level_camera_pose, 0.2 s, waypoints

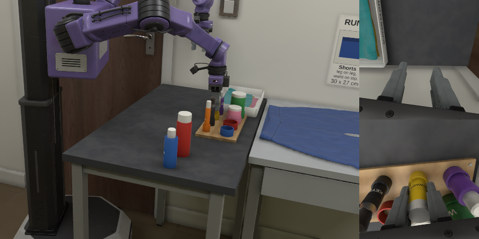R 166 453 1414, 7 100 -1, 20 0 98, 27. L 107 305 1787, 0 100 0, -89 0 45, 40. Base. Camera 517, 2 34 94, 100 -7 0
R542613603507600499520500598027 L527576697500600500411500545040 B500500500

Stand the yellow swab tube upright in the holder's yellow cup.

R542613603507600499520499598042
